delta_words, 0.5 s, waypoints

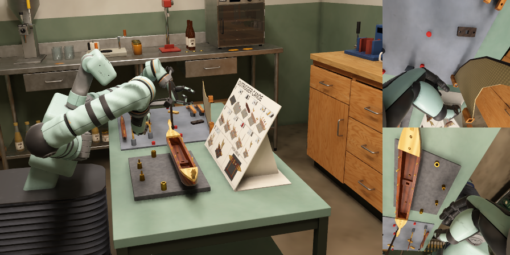R -157 394 1237, 13 20 97, -41 90 -13, 20, tips 13 23 105, 20 55 105, 5 56 105. L -20 461 1753, 96 14 -25, 17 -98 10, 20, tips 13 -16 104, 13 -62 105, 5 -37 62. Base. Camera 626, -1 32 95, 100 5 0

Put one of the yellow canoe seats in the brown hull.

R right 0 tipaway 0 open 1t500500500m500500500 L left 60 down 47 away 78 tipnear 23 ccw 9 tipleft 22 open 29t500520500i500480500m500500500 B500500500
